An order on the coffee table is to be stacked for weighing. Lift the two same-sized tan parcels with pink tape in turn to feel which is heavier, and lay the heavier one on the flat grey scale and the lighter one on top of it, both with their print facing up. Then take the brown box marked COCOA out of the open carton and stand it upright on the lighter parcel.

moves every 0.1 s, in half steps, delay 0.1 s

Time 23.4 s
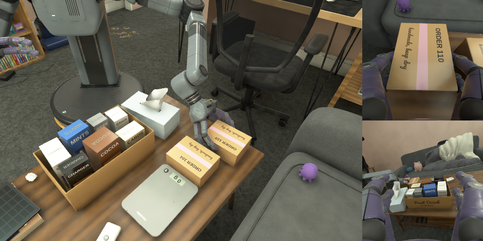C544 R360600420585507448448522417151t522413676i522587676m478587676r478413676e259645537 L541676409557568454437500422117t522568676i522432676m478432676r478568676e512597540

Lt500496502i500513502m500514502r500485502
Lt500491501i500517501m500518501r500481501
Lm500517501
hold
hold
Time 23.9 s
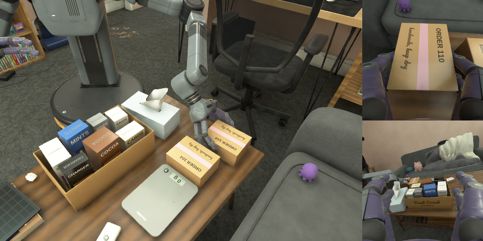C544 R360600420585507449448522417151t522413676i522587676m478587676r478413676e259645537 L541676409557568454437500422116t522568677i522434676m478434676r478568676e512597540

hold
L500470500
L497438497
L492408488499504499500
L481398480500510500500
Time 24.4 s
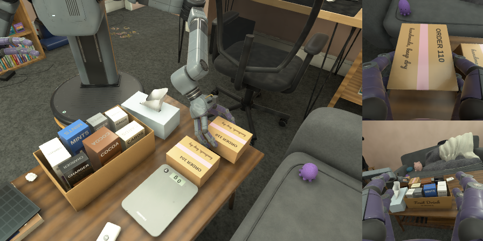C544 R360601420585507449448522417151t522413676i522587676m478587676r478413676e259645537 L540668408557568454437500422116t522569677i522434676m478434676r478568676e513594540

L471410469500520500500
L465426461499532499500
L464438459499536499500
L464440459499536499500
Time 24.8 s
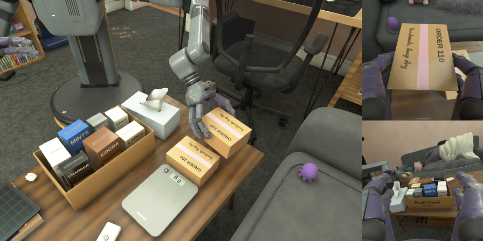C544 R360601420585507449448522417151t522413676i522587676m478587676r478413676e259645537 L533651401548569445424501435116t522569677i522434676m478434676r478568676e515585541

L464444459499538499500
L465446458497538500500
L462448455499538501500
L461454454499536501500
